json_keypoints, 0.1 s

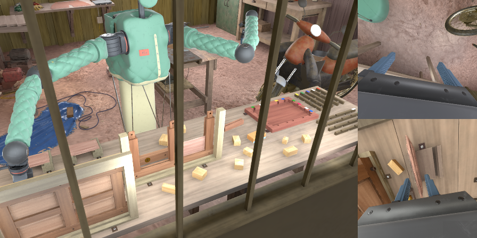R 822 -911 118, -1 -12 -99, -100 8 0, 37. L 247 766 284, 0 0 -100, 0 100 0, 110. Base. Camera 1906 -812 1038, -73 43 -54, 51 86 0
{"right": {"points": [823.3, -896.5, 237.3, 850.7, -913.3, 118.2, 793.4, -908.4, 118.2]}, "left": {"points": [247.0, 765.9, 403.6, 246.8, 830.9, 283.6, 246.8, 700.9, 283.6]}, "base": [0.0, 0.0, 0.000]}

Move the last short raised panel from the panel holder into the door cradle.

{"right": {"points": [823.8, -897.3, 227.7, 851.2, -914.2, 108.6, 794.0, -909.4, 108.6]}, "left": {"points": [247.0, 765.9, 403.7, 246.8, 830.8, 283.6, 246.8, 700.8, 283.7]}, "base": [0.1, 0.0, 0.000]}
